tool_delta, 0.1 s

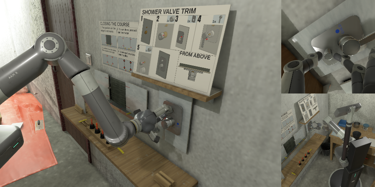R 121 416 802, 76 0 65, -36 83 42, 29, tips 0 -28 176, 30 118 163, 0 25 178, -30 125 157. Base. Camera 749, 0 37 93, 100 0 0

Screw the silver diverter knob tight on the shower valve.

R500501500500500501495t500504500i500507494m500496500r500500501 B500500500
